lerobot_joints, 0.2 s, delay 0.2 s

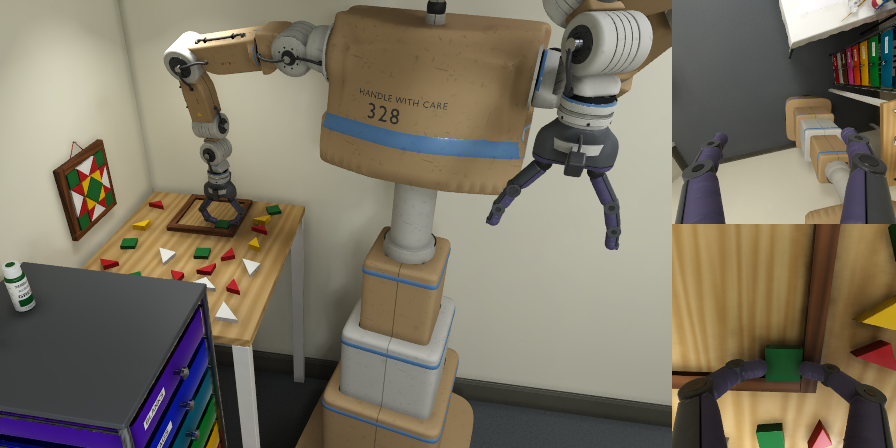R joints -9 85 -99 92 18 -7 -14, -51 -564 19, 0 0 -100, -21 98 0, 33, tips 0 -26 130, 0 24 131. L joints 137 22 -123 85 -84 44 -127, 409 257 480, 0 0 -100, 0 -100 0, 126, tips 0 75 146, 0 -74 147. Torso joints 655. Base. Camera 1058 190 840, -80 -29 -53, -36 93 3
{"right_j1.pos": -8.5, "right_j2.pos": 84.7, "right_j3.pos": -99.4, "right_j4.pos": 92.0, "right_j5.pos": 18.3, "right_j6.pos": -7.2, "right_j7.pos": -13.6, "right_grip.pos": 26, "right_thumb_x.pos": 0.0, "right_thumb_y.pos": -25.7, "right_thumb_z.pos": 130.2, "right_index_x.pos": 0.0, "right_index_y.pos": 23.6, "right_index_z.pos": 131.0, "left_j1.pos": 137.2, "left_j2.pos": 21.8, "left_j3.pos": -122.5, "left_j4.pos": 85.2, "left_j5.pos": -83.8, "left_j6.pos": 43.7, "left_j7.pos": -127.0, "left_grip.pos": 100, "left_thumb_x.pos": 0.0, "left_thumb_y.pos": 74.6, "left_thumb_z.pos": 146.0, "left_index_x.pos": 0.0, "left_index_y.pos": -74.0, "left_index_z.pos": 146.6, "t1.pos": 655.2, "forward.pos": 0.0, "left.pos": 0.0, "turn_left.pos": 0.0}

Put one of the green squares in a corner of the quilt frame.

{"right_j1.pos": -8.5, "right_j2.pos": 84.7, "right_j3.pos": -99.4, "right_j4.pos": 92.0, "right_j5.pos": 18.3, "right_j6.pos": -7.3, "right_j7.pos": -13.5, "right_grip.pos": 34, "right_thumb_x.pos": 0.0, "right_thumb_y.pos": -30.2, "right_thumb_z.pos": 130.2, "right_index_x.pos": 0.0, "right_index_y.pos": 29.1, "right_index_z.pos": 131.0, "left_j1.pos": 137.2, "left_j2.pos": 21.8, "left_j3.pos": -122.5, "left_j4.pos": 85.2, "left_j5.pos": -83.8, "left_j6.pos": 43.7, "left_j7.pos": -127.0, "left_grip.pos": 100, "left_thumb_x.pos": 0.0, "left_thumb_y.pos": 74.6, "left_thumb_z.pos": 146.0, "left_index_x.pos": 0.0, "left_index_y.pos": -74.0, "left_index_z.pos": 146.6, "t1.pos": 655.2, "forward.pos": 0.0, "left.pos": 0.0, "turn_left.pos": 0.0}
